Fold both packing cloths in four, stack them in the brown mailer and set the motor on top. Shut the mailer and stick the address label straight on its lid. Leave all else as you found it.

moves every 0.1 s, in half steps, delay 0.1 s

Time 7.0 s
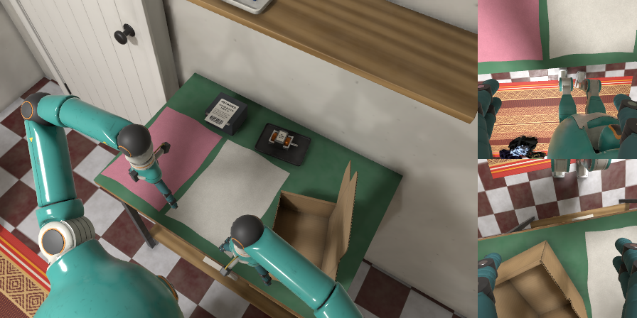C560 R502760317499600499425500566126t500425646i512574647m488574647e555715266 L440741364501600501576500435126t500575645i512426647m488426647e374699396

hold
R500502500 L500502500
Re501496498 Le498494499
R500502500e500490497 L500502500e496486499
Re498484496 Le494480498
Re500482494 Le494476498
Re498478493 L500504500e493470496
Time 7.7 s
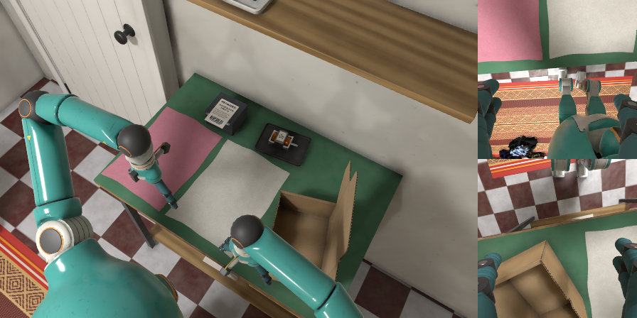C560 R502761317499600500425500566126t500425646i512574647m488574647e555713266 L440741364501600501576500435126t500575645i512426647m488426647e374696396

R502502501e497472492 Le491464495
Re495470490 Le492462494
Re493468489 Le494460492
R500502500e492470491 Le494460492
Re489470491 L498500499e493458489
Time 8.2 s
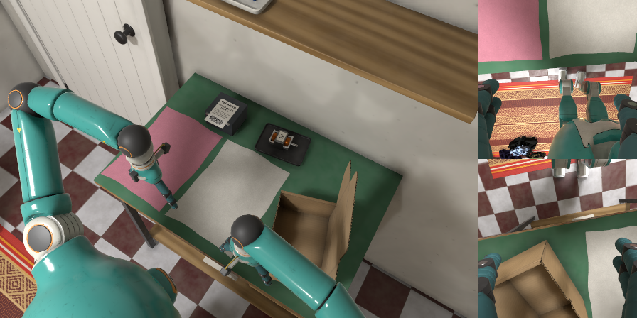C560 R502761317500600499425500566126t500425646i512574647m488574647e553705263 L440742364501600501576500435126t500575645i512426647m488426647e372687394

R499500502e488470490 Le493460489
Re488474490 Le495466488
R500500500e489478491 L500500500e496472489
R501500498e492484491 L500498500e497482492
R500494500e495488493 Le495486493
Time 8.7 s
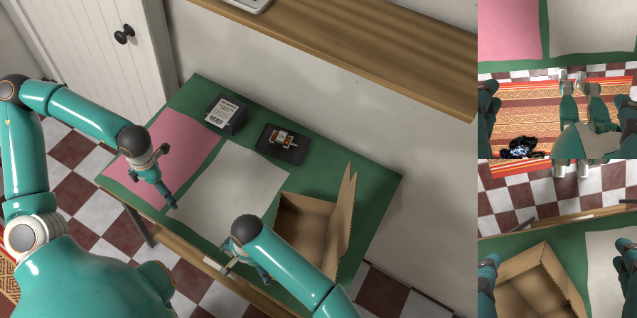C560 R502761317499600499425500566126t500425646i512574647m488574647e550698261 L440742364501600500576500435126t500575645i512426647m488426647e371677391

Re497496497
R500500500
hold
hold
hold
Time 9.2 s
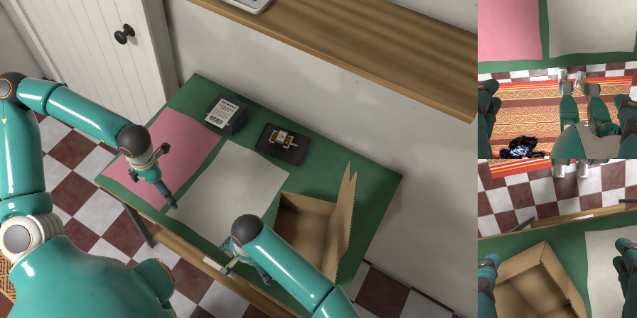C560 R502761317499600499425500566126t500425646i512574647m488574647e550697260 L440741364501600500576500435126t500575645i512426647m488426647e370675390

E501502
E508518
E520545
E531570
E534577
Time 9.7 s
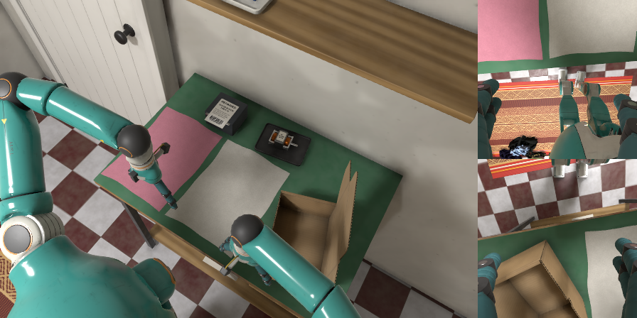C560 R502761317499600499425500566126t500425646i512574647m488574647e550697260 L440741364501600501576500435126t500575645i512426647m488426647e370675390

E526561
hold
hold
hold
hold
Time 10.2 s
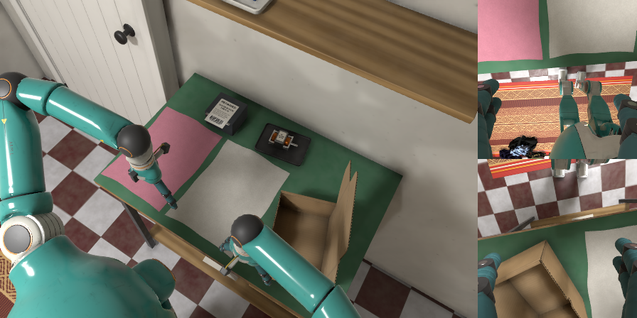C560 R502760317499600499425500566126t500425646i512574647m488574647e550697260 L440741364501600501576500435126t500575645i512426647m488426647e370675390

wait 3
B500502501
B502506502
B504512504
B505518505
B506523507
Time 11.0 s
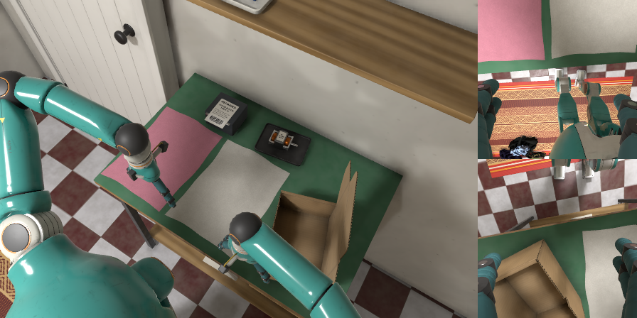C560 R500760321499600500424500565126t500425646i512574647m488574647e547697265 L438741367501600501576500435126t500575645i512426647m488426647e367675394

B508528509
B509531510
B509534511
B509535511
B510536511
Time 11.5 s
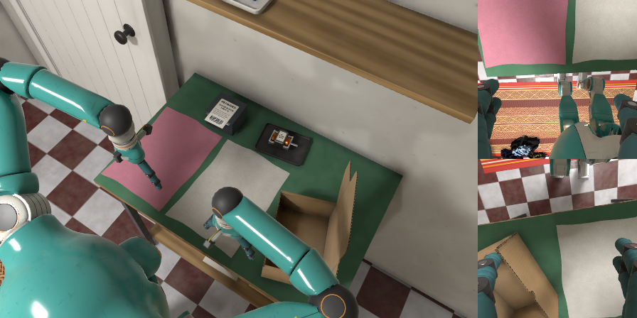C560 R488761338499600499422500562126t500425646i512574647m488574647e537697285 L425741382501600501579500438126t500575645i512426647m488426647e352675406

B510535511
B509533511
B508530510
B507527509
B506523507
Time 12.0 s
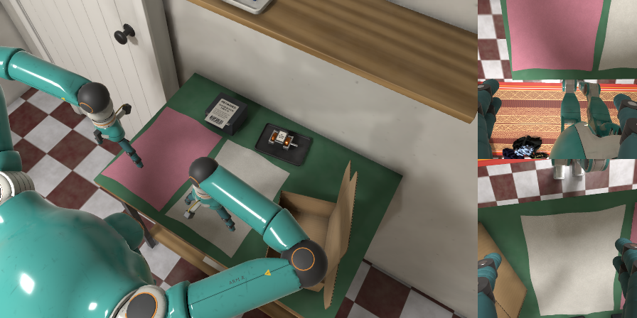C560 R475760356499600499419500559126t500425646i512574647m488574647e527697304 L410741397501600501581500441126t500575645i512426647m488426647e337675418

B505517506
B504512504
hold
hold
hold
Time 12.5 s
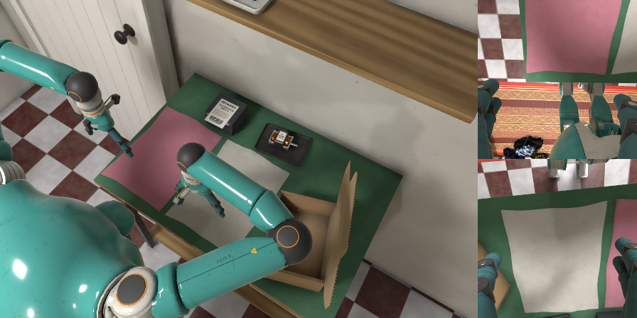C560 R469760363500600499418500558126t500425646i512574647m488574647e523697310 L404741403501600501582499443126t500575645i512426647m488426647e332675422

hold
hold
hold
hold
hold
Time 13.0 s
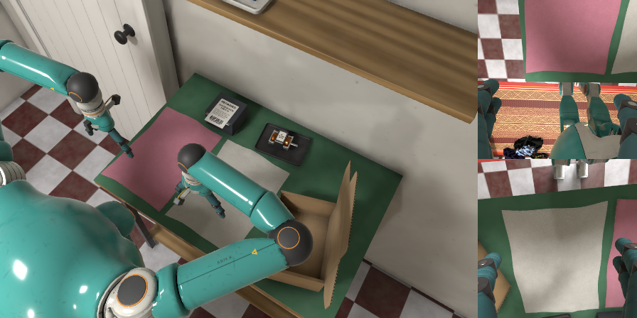C560 R470760362499600499418500558126t500425646i512574647m488574647e523697310 L404741403501600501582500443126t500575645i512426647m488426647e332675422

R476518514t500506500i500494500m500494500 L525518512t500494500i500506500m500506500
R451536532t500512500i500488500m500488500 L551538528t500488500i500512500m500512500
R435548543t500511500i500489500m500489500 L569552540t500489500i500512500m500512500
R427552549t500509499i500490499m500490499 L577554544t500490500i500511500m500511500
R422556549t500507500i500489500m500489500 L581556543t500493500i500511500m500511500e580526517
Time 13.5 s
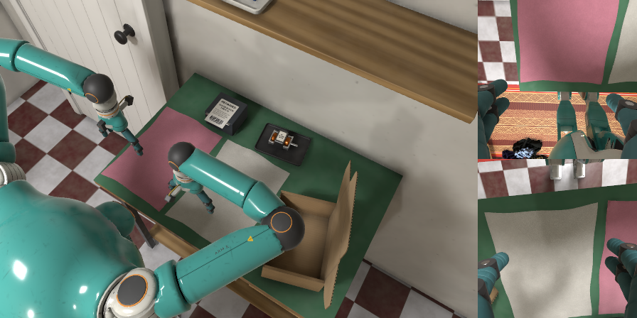C560 R459768369500600499418500558108t500437646i512562647m488562647e517703327 L415749409500600500582500443108t500563646i512439647m488439647e346679426

R423554547t500506500i500489500m500489500 L580556542t500494500i500511500m500511500e580528513
R423554547t500506500i500488500m500488500 L580556542t500495500i500511500m500511500e577532509
R426558547t500507500i500489500m500489500 L580560544500500500500t500494500i500511500m500511500e578540507
R435558543t500507500i500489500m500489500 L583556545t500493500i500511500m500511500e577542502
R447562532t500508500i500488500m500488500 L581558543t500491500i500511500m500511500e578546497
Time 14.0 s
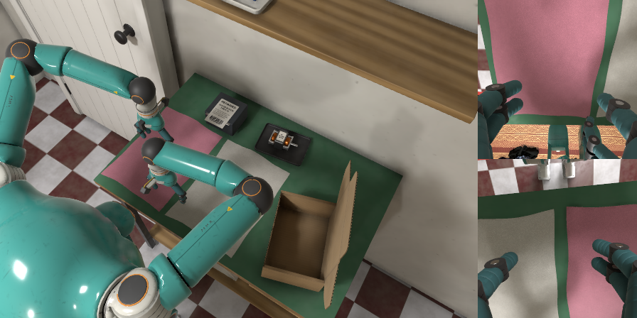C560 R438784382500600499418501558080t500447646i512545647m488545647e501713347 L437765420500600500582500443081t500554646i512455647m488455647e368689428

R471560518503500500500t500509500i500488500m500488500 L579558543t500491500i500512500m500512500e576550493
R490550507t500509500i500488500m500488500 L583554545t500491500i500512500m500512500e579552487
R500532500t500509500i500495500m500495500 L584560544t500491500i500505500m500505500e581558480
Rt500510500i500496500m500496500 L580558542t500491500i500505500m500505500
R500500500t500512500 L571560538t500489500
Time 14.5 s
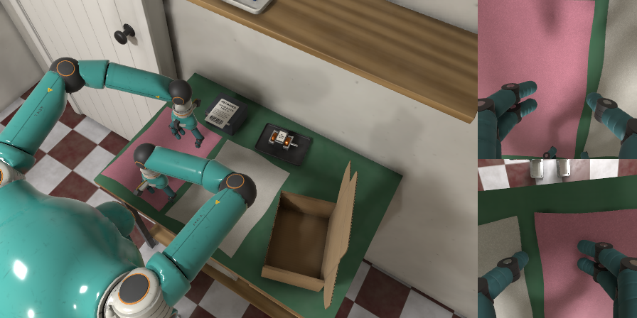C560 R433796385500600500418500558054t500459646i512530647m488530647e497720350 L457779431499600499582500443055t500541646i512469647m488469647e386701426

Rt500503499i500496499m500496499 L555562530t500497499i500504499m500504499
Rt500510498i500490498m500490498 L531560517t500489498i500510498m500510498
Rt500503499i500498499m500498499 L512552506t500497499i500502499m500502499
Rt500511498i500495499m500495499 L502530503t500490498i500505499m500505499
Rt500499501i500505501m500505501 Lt500500501i500495501m500495501
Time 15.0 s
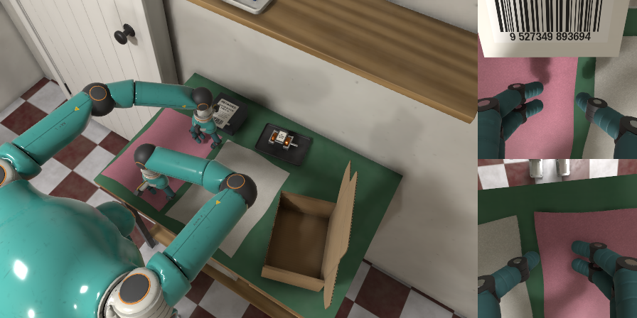C560 R433796385500600500418500558035t500472645i512524646m488524646e497720350 L469796437500600499582500443036t500529645i512476646m488476646e400717418

Rt500498501i500504501m500504501 Lt500501501
hold
L500502500
R500508500 L498508501
R499514498500498500500 L498514501
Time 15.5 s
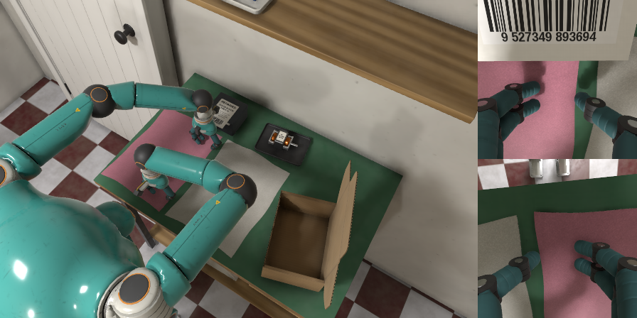C560 R433796385500600500418500558039t500471645i512527646m488527646e497720350 L469796437500600500582500443039t500529645i512472647m488472647e400717418

R499514498 L498514501
R500508500 L500510500
R500506500 L500510500
R500508500
R501508502
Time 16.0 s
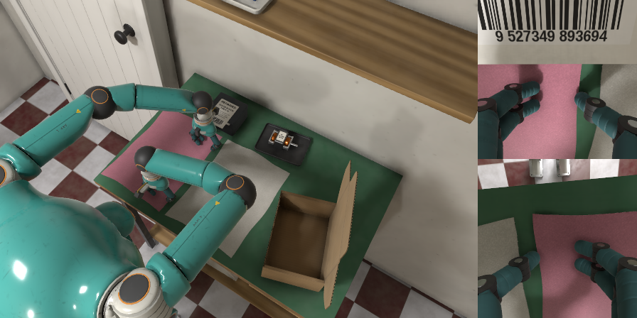C560 R433799385500600500418500557039t500471645i512528646m488528646e497722350 L468798438500600500582500443039t500529646i512472646m488472646e400718418

R501506502
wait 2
R501502502 Lt500501500
hold
R501504502m500501500 Li500499501
R501506502 Lm500499501
hold
Ri500502501
Rm500502501
hold
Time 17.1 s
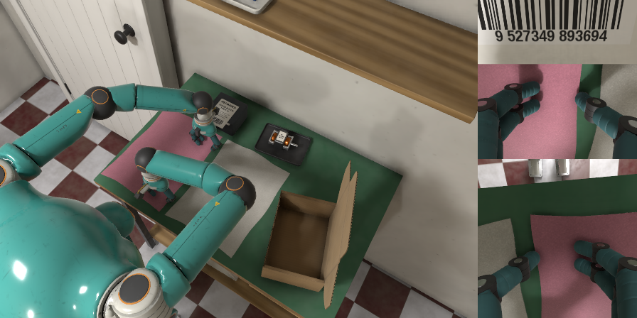C560 R433800385499600501418499557039t500471645i512527646m488527646e497723350 L468798438500600501582501443040t500529645i512472646m488472646e400718418

hold
Rt500505500i500496500m500496500 Lt500495500i500504500m500504500
L500508500m500505500
Rm500496500 Lt500495500i500504500
Rt500505500i500496500m500495500 Lt500495500i500505500m500505500
Rt500505500i500496500 Lt500495500
Rt500505500i500495500m500495500 Lt500495500i500505500m500505500
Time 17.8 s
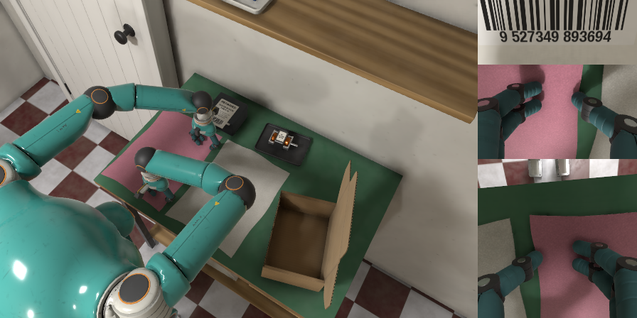C560 R432800385499600501418499557032t500475646i512525646m488525647e496723350 L468798438500600500582501443033t500524646i512475647m488474647e400718418

R504508499t500506500m500495500 Lt500494500i500505500m500505500
Ri500495500m500494500 L502508496t500494500i500505500m500505500
Rt500506500i500495500m500499500 Lt500494500i500506500m500506500
R504506499t500507499i500495500 Lt500494500
Rt500507499i500495500 L505508497t500494500i500501500m500501500
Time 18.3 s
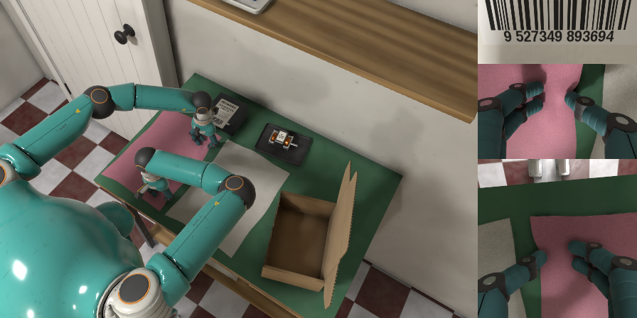C560 R432800385500600501418499557025t500480646i512520647m488525647e496723350 L468798438499600501582501443023t500516646i512476647m488476647e400718418

Rt500507499i500495500 Lt500494499i500501499m500501499
Rt500505500i500494500 Lt500494499
R504508499t500505500i500499500 L503506498t500494499
Rt500505500 L502506496t500495500i500501500m500501500
Rt500505500 Lt500495500
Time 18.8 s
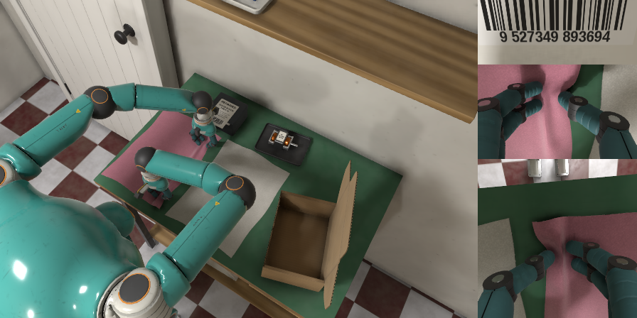C560 R432800385499600501418499557014t500490646i512518647m488524647e497723350 L468798438500600500582500443016t500508646i512475647m488475647e400718418

Rt500505500 L502508499t500495500
Rt500505500 Lt500494500
Rt500506500 L499510498t500495498i500505499m500505499
Rt500501499m500498499 Lt500485491i500513496m500514496
Rt500510494i500490497m500489497 Lt500477485i500520493m500522493
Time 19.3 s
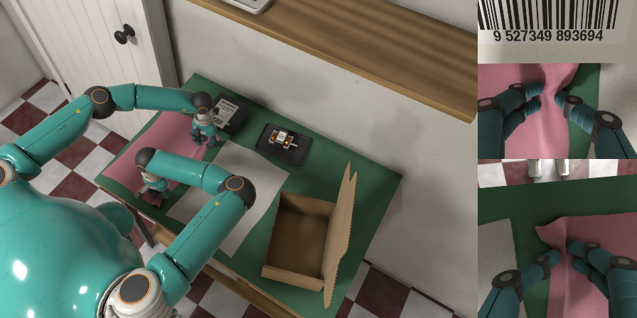C560 R432800385499600501418499557009t500495646i512519647m488524647e497723350 L468798438500600500582500443006t500501644i512480646m488476646e400718418

Rt500519488i500482493m500482494 L500508500t500478486i500519493m500521493
R504506499t500523485i500478491m500479492 Lt500485490
Rt500517489m500485495 L502506499t500485490
R502504499i500483493
R502506499 L502508499
Rt500517489i500483493
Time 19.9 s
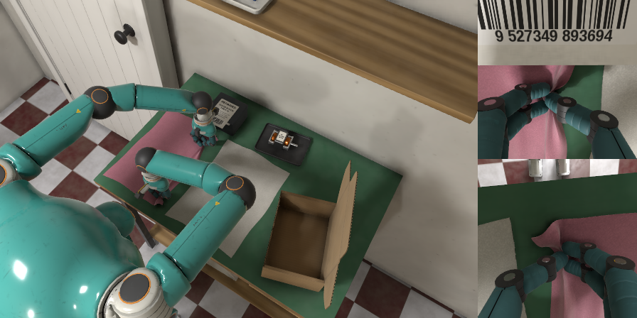C560 R433800385500600500418499557000t500503641i512513645m488514645e496723350 L468799438500600500582500443000t500495641i512484644m488483644e400718418

R502508499
L500510497
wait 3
R495484503501500502500 L494486502509500499500
R487462509503500505500 L485464506518502497500
R477444516506500508500i500483493m500486494 L478444513520502498500t500485490m500514495
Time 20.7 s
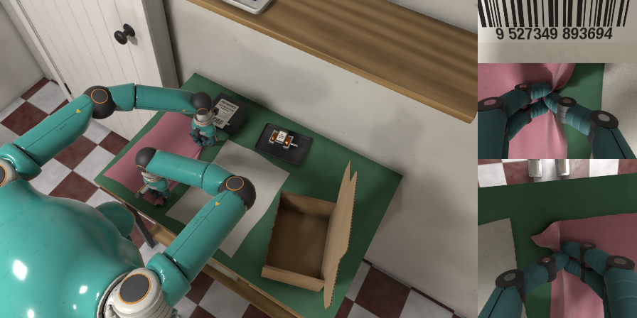C560 R432800386499600501418499557000t500503642i512512645m488514645e497723350 L468798438500600503582502443000t500495641i512484644m488483644e399717419

R469444519508500511500 L470444516518500502500
R458452527509500516500 L458452524518500512500
R448464537512500521500 L450464533517500520500m500515495
R442482543516500523500 L443480537514500524500t500484490
R440498544517500525500 L441498538514500527500
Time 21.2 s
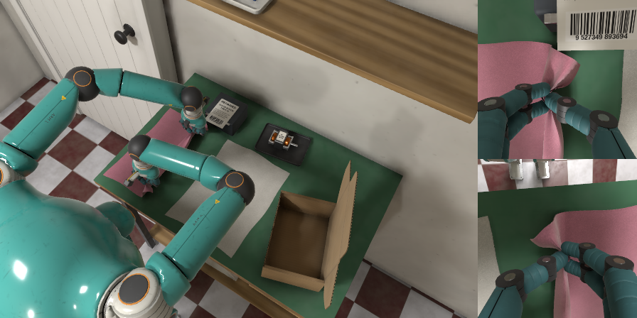C560 R422786393486599509419484557000t500503642i512512645m488514645e495719351 L458784444494598521581517444000t500495641i512484644m488484644e392703423

R441516541516500526500e486534505 L443516537514498527500i500515494
R449528538516500523500 L450528533513498525500t500484489i500516494
R460540530514500520500 L458540524510500522500m500516494
R467546523513500518500 L467546518510500518500
R474548518510500515500 L474546516508500514500
